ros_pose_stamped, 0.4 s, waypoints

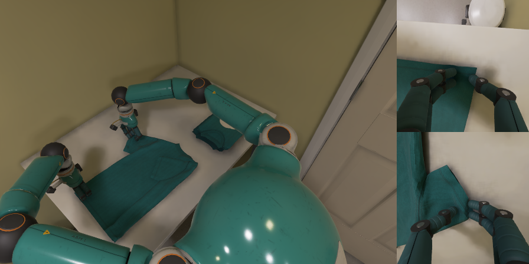R 654 -97 797, -1 -1 -100, 100 0 -1, 19, tips 0 -19 145, 12 18 146, -12 18 146. L 597 207 798, 0 0 -100, 100 0 0, 22, tips 0 20 144, 12 -20 146, -12 -20 146. Base. Camera -24 282 1646, 42 -51 -75, -77 -64 1
right_pose: {position: {x: 0.6540, y: -0.0966, z: 0.7972}, orientation: {x: -0.708, y: -0.706, z: 0.004, w: 0.000}}
right_gripper: {position: 0.0194}
right_thumb: {thumb_x: 0.0000, thumb_y: -0.0185, thumb_z: 0.1447}
right_index: {index_x: 0.0115, index_y: 0.0177, index_z: 0.1464}
right_middle: {middle_x: -0.0115, middle_y: 0.0182, middle_z: 0.1459}
left_pose: {position: {x: 0.5973, y: 0.2070, z: 0.7978}, orientation: {x: 0.706, y: 0.708, z: 0.002, w: 0.001}}
left_gripper: {position: 0.0224}
left_thumb: {thumb_x: 0.0000, thumb_y: 0.0195, thumb_z: 0.1444}
left_index: {index_x: 0.0115, index_y: -0.0198, index_z: 0.1458}
left_middle: {middle_x: -0.0115, middle_y: -0.0201, middle_z: 0.1459}
base: {forward: 0.0000, left: 0.0000, turn_left: 0.000}

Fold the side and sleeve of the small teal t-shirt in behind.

right_pose: {position: {x: 0.6548, y: -0.0967, z: 0.7955}, orientation: {x: -0.708, y: -0.706, z: 0.004, w: 0.000}}
right_gripper: {position: 0.0131}
right_thumb: {thumb_x: 0.0000, thumb_y: -0.0140, thumb_z: 0.1438}
right_index: {index_x: 0.0115, index_y: 0.0128, index_z: 0.1454}
right_middle: {middle_x: -0.0115, middle_y: 0.0149, middle_z: 0.1450}
left_pose: {position: {x: 0.5982, y: 0.2072, z: 0.7957}, orientation: {x: 0.706, y: 0.708, z: 0.003, w: 0.002}}
left_gripper: {position: 0.0000}
left_thumb: {thumb_x: 0.0000, thumb_y: 0.0069, thumb_z: 0.1410}
left_index: {index_x: 0.0115, index_y: -0.0091, index_z: 0.1429}
left_middle: {middle_x: -0.0115, middle_y: -0.0080, middle_z: 0.1431}
